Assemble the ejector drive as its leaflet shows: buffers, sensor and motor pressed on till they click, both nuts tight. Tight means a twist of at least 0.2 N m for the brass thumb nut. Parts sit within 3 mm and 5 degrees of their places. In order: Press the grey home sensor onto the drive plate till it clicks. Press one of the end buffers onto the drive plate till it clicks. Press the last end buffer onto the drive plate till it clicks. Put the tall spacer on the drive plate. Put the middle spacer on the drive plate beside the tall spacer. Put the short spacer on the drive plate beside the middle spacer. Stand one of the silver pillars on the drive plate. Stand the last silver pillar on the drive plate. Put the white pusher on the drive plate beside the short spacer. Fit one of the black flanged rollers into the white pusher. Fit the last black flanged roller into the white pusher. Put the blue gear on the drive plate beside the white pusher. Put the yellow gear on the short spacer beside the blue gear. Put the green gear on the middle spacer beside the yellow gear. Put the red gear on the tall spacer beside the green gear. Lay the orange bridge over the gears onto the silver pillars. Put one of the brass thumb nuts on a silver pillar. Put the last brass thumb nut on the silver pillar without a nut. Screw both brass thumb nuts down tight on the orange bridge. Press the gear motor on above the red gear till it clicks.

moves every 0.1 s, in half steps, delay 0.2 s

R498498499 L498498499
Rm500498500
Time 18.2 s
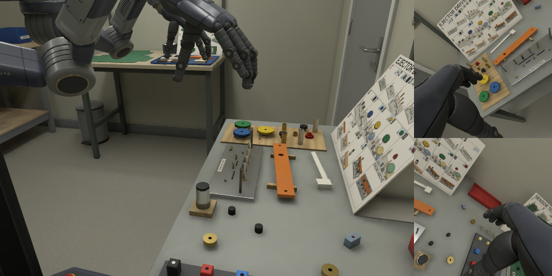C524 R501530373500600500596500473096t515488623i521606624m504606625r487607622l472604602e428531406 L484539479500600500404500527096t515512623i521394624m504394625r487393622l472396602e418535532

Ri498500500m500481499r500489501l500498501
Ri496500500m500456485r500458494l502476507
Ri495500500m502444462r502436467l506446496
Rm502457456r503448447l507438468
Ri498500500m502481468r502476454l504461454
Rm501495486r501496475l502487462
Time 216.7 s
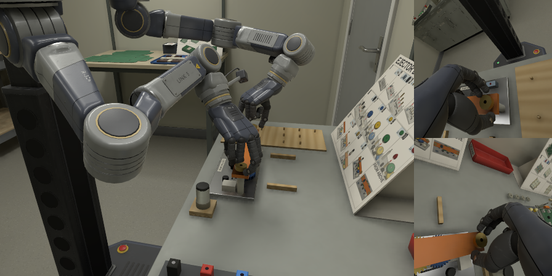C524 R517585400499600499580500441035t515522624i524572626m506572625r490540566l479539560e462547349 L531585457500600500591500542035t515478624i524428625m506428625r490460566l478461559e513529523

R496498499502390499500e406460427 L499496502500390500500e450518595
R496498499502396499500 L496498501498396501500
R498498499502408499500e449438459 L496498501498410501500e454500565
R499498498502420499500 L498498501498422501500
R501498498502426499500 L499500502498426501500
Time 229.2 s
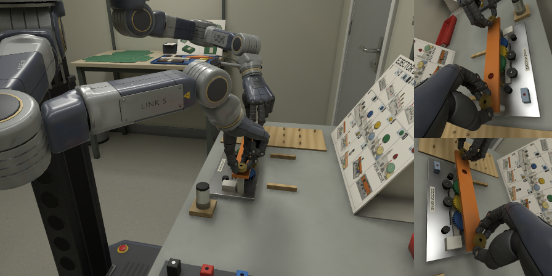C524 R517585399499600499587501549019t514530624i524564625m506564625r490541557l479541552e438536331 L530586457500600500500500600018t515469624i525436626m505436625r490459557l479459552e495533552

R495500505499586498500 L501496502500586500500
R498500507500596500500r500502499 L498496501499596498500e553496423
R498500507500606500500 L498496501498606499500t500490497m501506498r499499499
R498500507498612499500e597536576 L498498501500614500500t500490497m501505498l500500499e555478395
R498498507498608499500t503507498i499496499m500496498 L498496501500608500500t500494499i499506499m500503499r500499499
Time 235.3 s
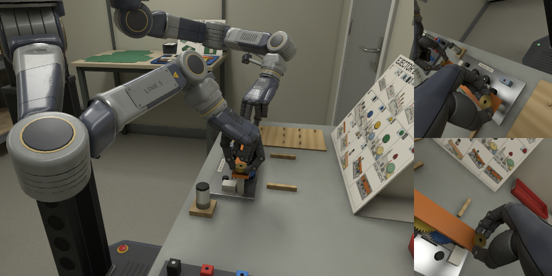C524 R517585399499600501586501449019t516530624i524564625m506563625r490543556l478542550e453548343 L531586457500600500586500550019t515470624i524435625m506436625r490458556l478458551e509531531

R497500505498570501500t500499500i500501500m500501500e560502556 L496496501500570500500t499500500i500499500m500499500r500501500
R497498505496522501500t500499500i500502500m500502500e533476513 L497498503500522500500t499501500i500498500m500497500r500501500
R499498502496470501500t500497500i500503500m500503500 L497498503502470499500t500502500i500496500m500496500
R498498501500426500500t500496500i500504500m500504500e451472439 L497498503502426499500t500503500i500495500m500495500e479514564
R496498501500398500500t500494500i500506500m500506500r500500503l500499501 L497498503500398500500t500506500m500495500r500500502l500500502
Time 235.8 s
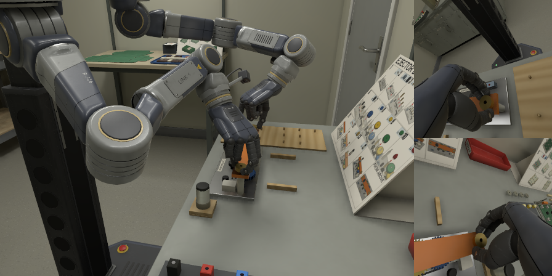C524 R517586400499600500573500432024t515527624i524567625m506567625r490543556l478542550e463548351 L531585457500600500595500531025t515473624i524432625m506432625r490459556l478458551e514529521

R496498499500390500500r500498506l501498505e409460422 L497498503500390500500i500497500r500501506l500501503e451522599
R498498499500390500500r500498504l500498504 L498498501500390500500r500500505l501503504
R498498499501400498500r500498506l501499506e432452451 L498500501498400501500r500500503l501502505e447506577
R499498498502414499500r500500503e459440464 L498500501498414501500r500500502l500500503
R499498496502422499500r500501503l501500504 L498498501498422501500r500500502l500500503e468476549
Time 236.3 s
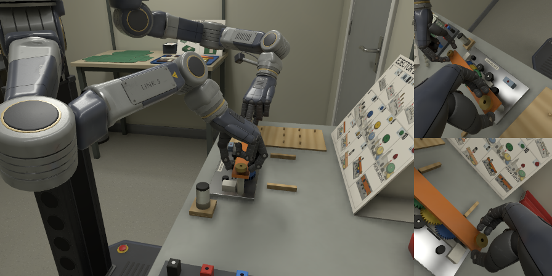C524 R516586400499600499597501523035t515522624i524572625m506572625r490541562l479539556e442537333 L530586457500600500527500596034t515478624i524429625m506428625r490459562l479461556e501532545

R501498498502426499500r500500502l500500502 L498498501498426501500r500500502
R501498498502430499500 L498500501500430500500r500500502e485460527
R501498498501432498500 L496500501500432500500r500500502l501500501e490476515
R500498500501430498500r500499501l500500501 L494500500500430500500r500500502l501500501e486528508
R501498502500424500500e534548526 L493500498501424502500e483586492
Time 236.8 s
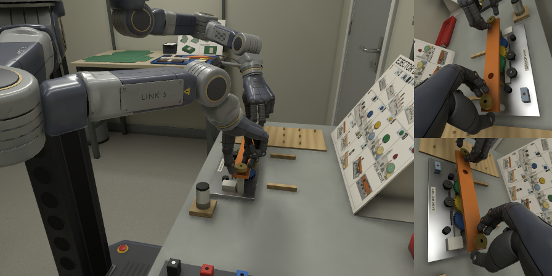C524 R517586399500600499566501575035t515522624i524572625m506572625r490541565l479539559e440529330 L530586457500600500466500594035t515478624i524429625m506428625r490460564l478461558e495525554

R500498500500418500500e548554536 L498500499500420500500l500500501e481622470
R498502501500412500500 L502500499500412500500e485634440
R498500501498402501500 L500500500502400501500
R500498500498392501500t500505500i500495500m500495500 L498500501502390501500t500495500i500505500m500505500
R500500500500386500500e598472566 L500500500504384499500t500498500i500502500m500502500
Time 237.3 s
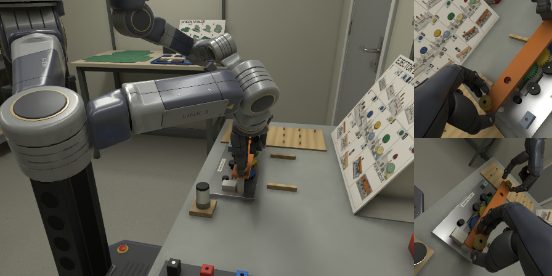C524 R517585399500600500490500600035t515522624i524572625m506572625r490540566l478539560e455536339 L530585457499600499408500540035t515478624i524429625m506428625r490459566l479461560e492552544

R500500500500390500500t500505499i499499500m500498499l500500499 L498502501504390501500t501495499i500502499m500502499r500500499l500500499
R500498500498414501500t500503500i500497500m500497500l501500500 L494502500502414501500t500497500i500504500m500504500r500501500l501500500e534506409
R498498501498440501500t500503500i500496500m500496500 L494500500502440501500t500497500e551450452
R496498501498470501500t500497501i500496501m500497501 L497498503502468501500t500498501i500503501r500500501e543442482
R499498502498492499500i500496500m500496500 Lt500497500i500499500m500499500
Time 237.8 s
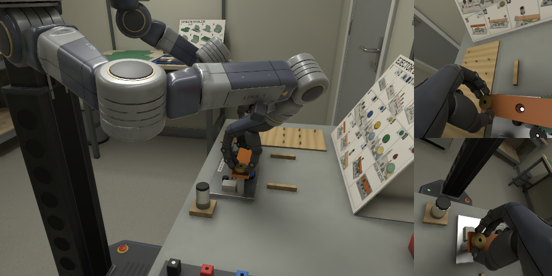C524 R517585399500600501417499556024t515527624i524566625m506567625r490540566l479539560e474531354 L530585456500600499410500456024t515473624i524433625m506433625r490460566l479461559e504553521

Rt500502500i499500500m501500500 Lt500498500i500501500m500501500
Rt500509498i499497499m500497499r500500499l500500499 Lt501494498i499504499m500503499r500500498l500500498
R498500499500500500500t501514496i499495498m500496498r500500497l500500497 Lt501489497i499507498m500506498r500500497
R498500501500510500500t501513496i499494498m500495498 L498500501500508500500l500500497
R498498501500532500500t501512497i499493498m500495498r500500497e484504482 L498498501500532500500t501489497i499507498m500506498r500500497
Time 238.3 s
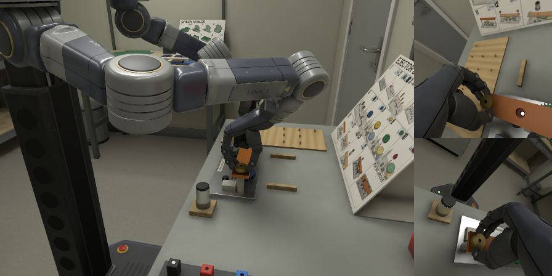C524 R517586399500600500416500554020t515529624i523564625m506564625r490540564l479539558e475530355 L530585457500600499412499452020t515470624i524435625m506436625r490460564l479461558e506550520

R496498501500560500500r500500497l500500498 L498498501500560500500t501492498i500505499m500503499r500500497l501500497e491478563
R496498501499590498500l501500498 L499498502499590498500t500493498
R496498499499608498500t502512497r500500497l501501498e417530436 L496498501499608498500r500500497l500499498e460462613
R496500499500610500500i500495499r500500497l500501498 L496498501498610501500t500491498l500500498
R496500501502604499500e415518451 L496498501498604501500t500491498i499506499m500504499r500499497l500500498e454454586
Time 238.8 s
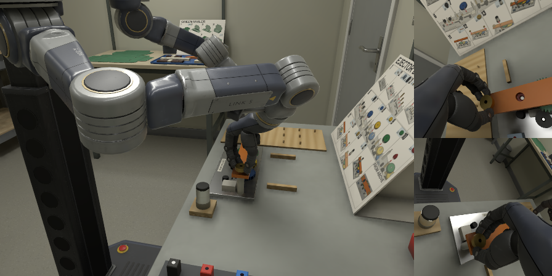C524 R517586399500600499475501597020t514529624i523564625m506563624r491540560l479540555e461535343 L530586457500600501403500525020t515470624i524435625m506436625r490460560l479460554e501544539

R496498501502592499500t503512497r499501498l500500498 L496498501498592499500t501490497i499507498l500499498e472438562
R496498501502580499500 L496498501498580501500t501490497m500506498r500499498l500499498
R496500501500574500500t504512497r500501498l500501498 L498498501498576501500i499508498
R494500502499574498500 L498498501498574501500r499499499l500499499
R495500504499572498500 L498498501498572501500r499499499
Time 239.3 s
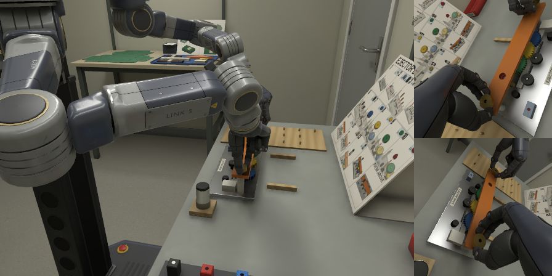C524 R517586399499600500548500588020t514529624i524564625m506563624r490541557l479541552e442537333 L531586457500600501447499585019t515469624i524434625m507435625r491459557l479459552e494530554

R495500504500572500500i499494498r499502499e484504496 L496496501498572501500
R495500504498576501500 L496498501498576501500e523514471
R495500504498578501500 L496498501498580501500r500498499e534506459
R495500505498580501500 L496496501501582502500
R495500505498590501500 L496498501500592500500t500492498m499505498
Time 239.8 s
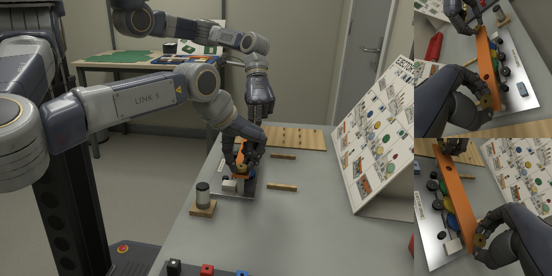C524 R517586399500600500596500527020t514529624i524564625m506564625r490542556l478542551e438539332 L531586457501600500523500597019t515469624i524434626m507435625r490457556l478458551e498531549

R497500505498600501500 L496498501500602500500t501491498m499506498e553496416
R497500505498608501500 L496498501500608500500t501493498i499506498m500504498
R497500505498614501500t504510497 L496498501499612498500t501494499i499505499m500503499e552476391
R498500507496600499500t502505499i499497499m500498499 L496498501500598500500t500497500i499502500m500501500
R498500507496574501500t500499500i500501500m500501500e566504562 L497498503502574499500t500499500i500499500m500499500
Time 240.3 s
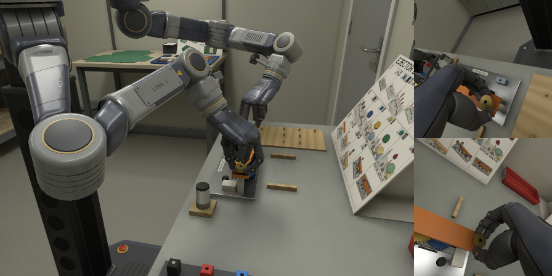C524 R517586399500600502581501442020t514529624i524564625m506564625r490542556l478542551e457550347 L531586456500600499590500543020t515471624i524435625m506436625r490457556l478458551e512529526

R497498505496526501500t500498500i500502500m500502500e534478515 L497498503502528499500t500501500i500498500m500498500
R499498502496476501500t500497500i500503500m500502500 L499498502500476500500t500502499i501497500m500496500
R498500501499432502500t500496500i500504500m500503500e459472443 L499500502500430500500t500503499i500496500m500496500e480514562
R496500501501400502500t500495500i500505500m500505500r500498502l500499502 L497500503500400500500t500506500i500494500m500495500r500501502l500501502
R496498499500388500500t501496500m500505500r500498506l500499503e409460420 L496498501500388500500t500505500i500496499m500496500r500502506l500501503e453520599
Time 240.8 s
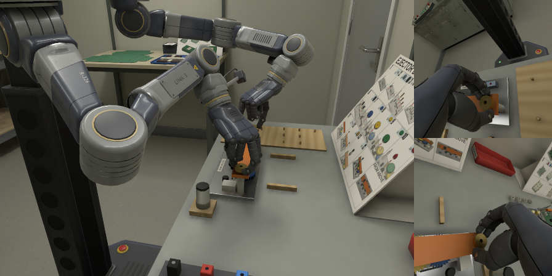C524 R517586400500600500578500437026t514526624i524568625m506567625r490542556l478542551e460547348 L531586457500600500593500538026t515473624i524432626m506432625r490457556l478458551e512529525

R496498499500390500500m500503500r500500505 L498496501500390500500i500498500r500501504l501503504
R497498497500400500500i500501500r500500503l501497504e429452449 L498498501498400501500t500501500r500502506l501501505e450506579
R499498496501412498500r500500502l501498503e457438465 L498498501498412501500r500501505l500500503
R499500498502422499500r500500502l501499503 L498498501498420501500l500500503e467474551
R501498498500426500500r500500502 L498498501498424501500
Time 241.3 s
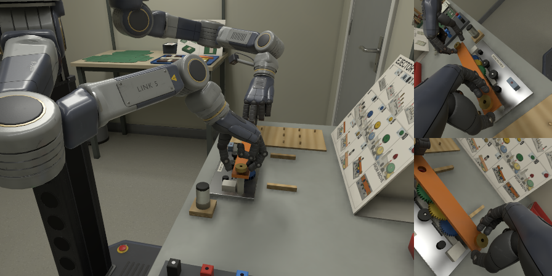C524 R516586400499600499593501536034t515522624i524571625m506572625r490541562l479538557e441534332 L530586457500600500514500599035t515478624i524428626m506428625r490460564l478460557e500531548

R501498498500428500500r500500502l500500502 L498498501500428500500r500500501
R501498498502428499500r500500502 L496500499500430500500l501500501e487486518
R500498500502428499500r500500502 L494502500500430500500r500500501e482542509
R500498500502424499500l500501501e532552524 L494500500501424502500l500500501e479592493
R500498500500418500500r500499501e545560535 L498498499500418500500e481622468
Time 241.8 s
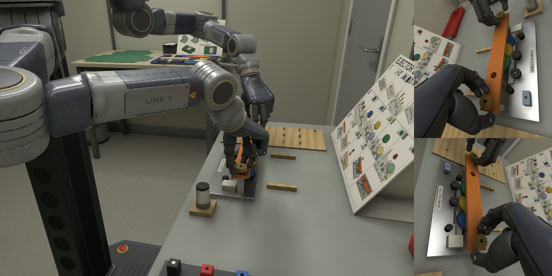C524 R517586399500600499549501587035t515522624i524571625m506572625r490541565l478538559e442530331 L530586457500600500448500585035t515478624i524428626m506428625r490460566l479461559e494528555

R498500501500412500500 L500498500500412500500e488620445
R498502501500400500500 L500500500502400499500
R500500500500390500500t500505500i500495500m500495500e597478556 L500502500502390501500t500495500i500506499m500505500
R500500500498386501500t500502500i500498500m500498500 L500500500502386501500t500490500m500510500
R500498500498392501500t501505500r500500499l501500499e589470570 L498500501504390501500i500506500m500504500
